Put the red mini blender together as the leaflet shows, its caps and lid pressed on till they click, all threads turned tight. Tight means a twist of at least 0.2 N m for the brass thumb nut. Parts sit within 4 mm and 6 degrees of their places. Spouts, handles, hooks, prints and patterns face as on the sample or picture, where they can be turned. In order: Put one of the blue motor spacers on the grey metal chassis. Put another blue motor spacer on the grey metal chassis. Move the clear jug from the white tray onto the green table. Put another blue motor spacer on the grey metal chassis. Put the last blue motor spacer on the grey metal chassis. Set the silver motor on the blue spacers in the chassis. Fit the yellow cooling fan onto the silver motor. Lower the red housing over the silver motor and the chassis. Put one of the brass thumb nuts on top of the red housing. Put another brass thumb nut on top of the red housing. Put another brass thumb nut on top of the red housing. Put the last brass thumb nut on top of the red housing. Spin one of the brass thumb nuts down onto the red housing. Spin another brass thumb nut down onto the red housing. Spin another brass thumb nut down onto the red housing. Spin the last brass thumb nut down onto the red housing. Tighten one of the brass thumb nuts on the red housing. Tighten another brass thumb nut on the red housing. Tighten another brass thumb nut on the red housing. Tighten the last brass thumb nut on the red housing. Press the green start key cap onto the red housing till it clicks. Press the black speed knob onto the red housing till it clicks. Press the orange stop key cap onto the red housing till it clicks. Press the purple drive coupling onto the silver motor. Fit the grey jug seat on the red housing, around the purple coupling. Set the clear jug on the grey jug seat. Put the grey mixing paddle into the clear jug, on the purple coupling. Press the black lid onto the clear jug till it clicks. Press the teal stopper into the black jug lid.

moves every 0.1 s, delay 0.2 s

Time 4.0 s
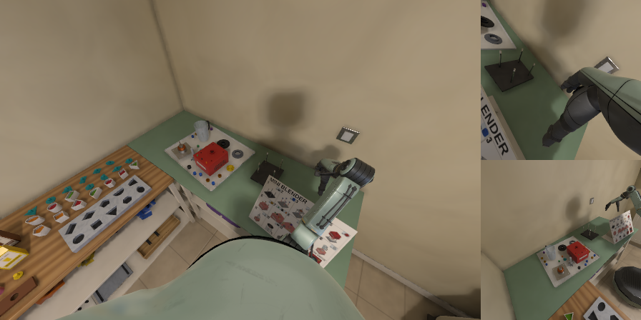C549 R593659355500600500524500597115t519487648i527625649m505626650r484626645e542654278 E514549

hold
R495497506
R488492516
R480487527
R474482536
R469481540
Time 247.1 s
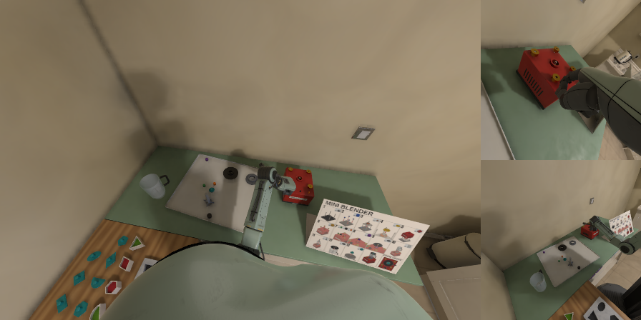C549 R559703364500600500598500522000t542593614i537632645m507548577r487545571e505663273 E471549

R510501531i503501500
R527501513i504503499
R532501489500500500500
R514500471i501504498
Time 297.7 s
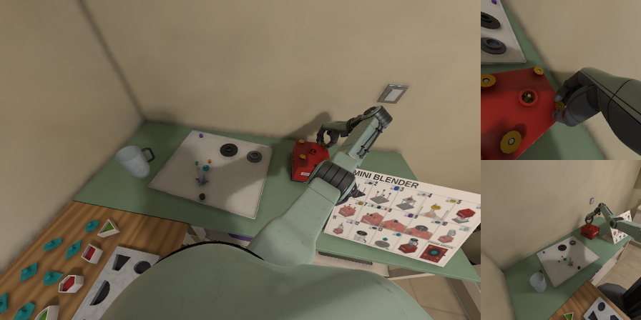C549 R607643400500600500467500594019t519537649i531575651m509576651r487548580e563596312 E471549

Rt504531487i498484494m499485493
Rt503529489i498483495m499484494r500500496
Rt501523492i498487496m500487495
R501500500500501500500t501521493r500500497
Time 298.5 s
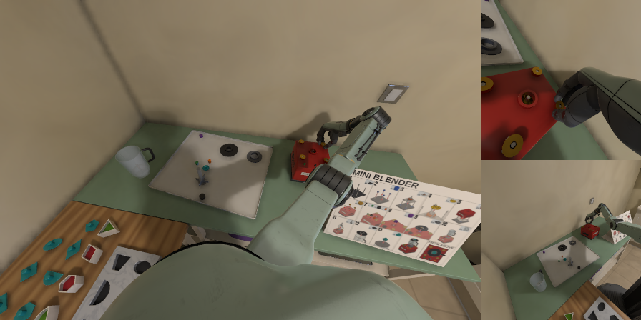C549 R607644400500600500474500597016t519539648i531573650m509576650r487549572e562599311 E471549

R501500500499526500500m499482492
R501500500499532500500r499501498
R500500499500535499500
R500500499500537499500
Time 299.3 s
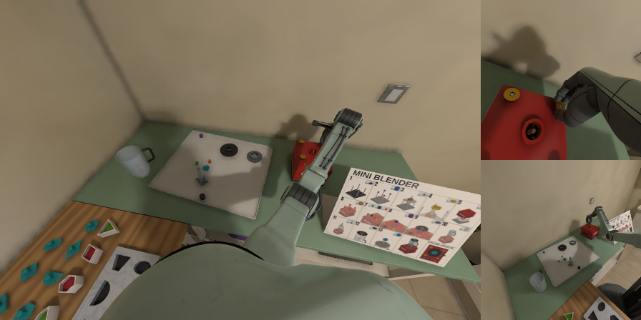C549 R607644400500600501551499586015t515539648i531571649m509577650r486551567e548622309 E471549

hold
R501500498499506500500
R501500498499515500500
R501500498499521500500
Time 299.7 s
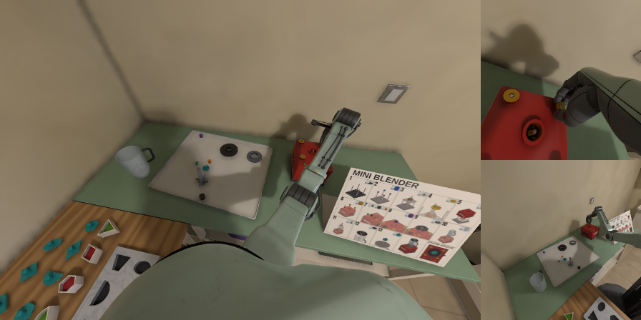C549 R607644400500600501553499585015t517540648i531571649m509577650r486552568e547622309 E471549

R501500498499523500500
R501500498499518500500t510531487m498479491
hold
hold
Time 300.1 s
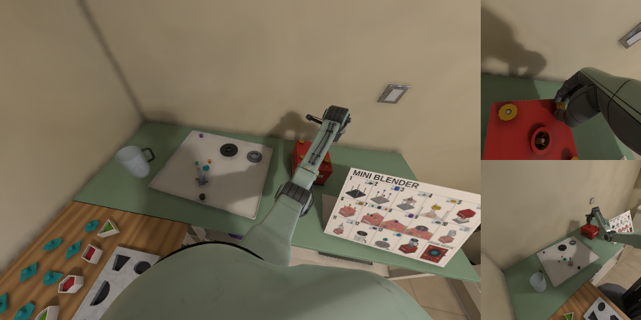C549 R607644400500600500575500566015t515540647i531570649m509577650r486552568e544622312 E471549

Rt512529488m498480491
Rt506514496i499494498m499490496
Rt500499500i499500500m501500500
Ri500501500m501501500
hold
R501500498500501500500t501500500i500500499m500501500
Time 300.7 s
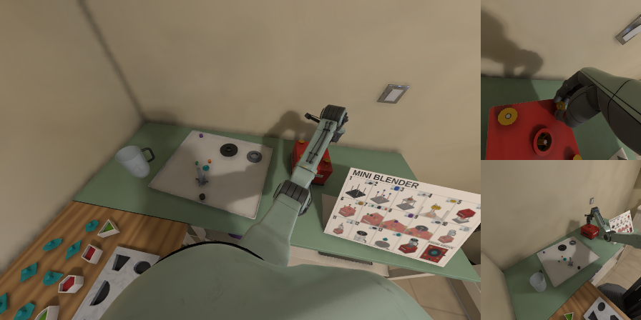C549 R607644400500600500578500563016t514539647i532571649m509578650r486552568e542622312 E471549

Rt500499500i499501500m500501500
Rt501494500i499505500m499505500r500499501
Rt503493501i499507500m499506500r500498506
Rt504495501i499507500m499503500
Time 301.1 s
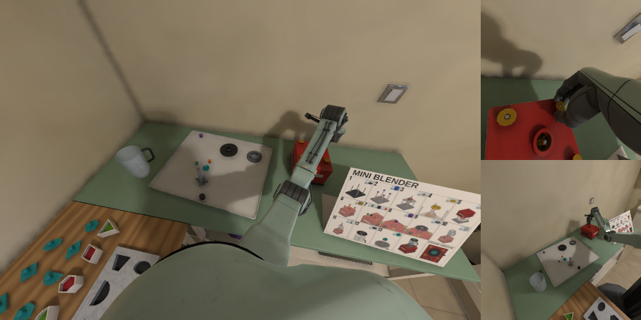C549 R607644400500600501578499562020t515538648i532574649m509579650r486552568e542623312 E471549

Ri499505500m500499500r500499507
R499497500t502499500i500501500r500499506
R499491500t502500500i500499500m500497499r500499505
R500490500500493500500
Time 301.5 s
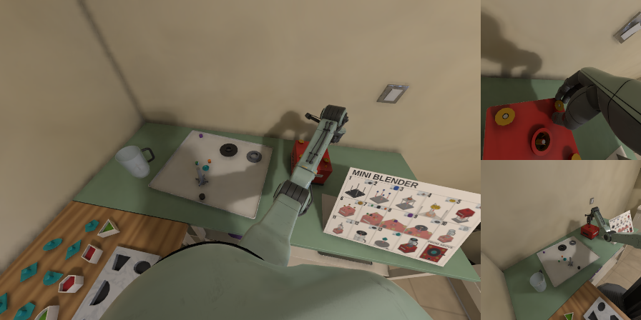C549 R607644400500600500578499562032t518532648i531582650m508584650r486550574e542622313 E471549

R500495500500483500500m500499500r500500502
R501503499500483501500
R500510499500492501500
R500510500
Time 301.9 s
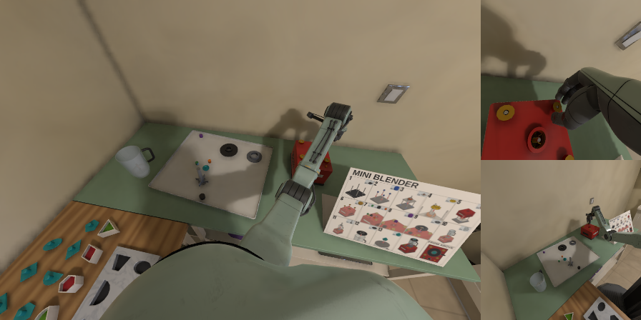C549 R607641400500600500570500571031t520531648i531581650m509581649r486549579e544621312 E471549

hold
hold
hold
Rt500501500i500499500m500498500
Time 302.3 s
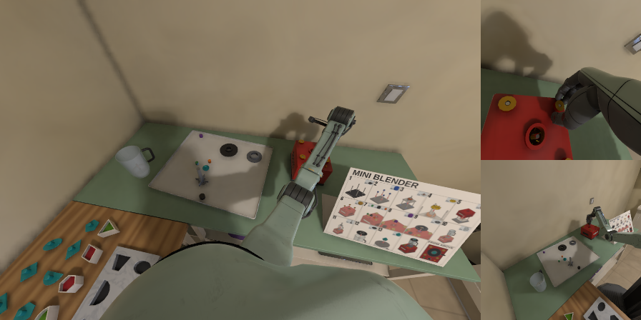C549 R607644400500600500565500576031t520531648i531581650m509581650r486549580e545622311 E471549

Rt500505500i500496500m500494500
Rt500508500i500492500m500491500
Rt500510500i500490500m500495500
Rt500504498i500499499m499497498r500500499
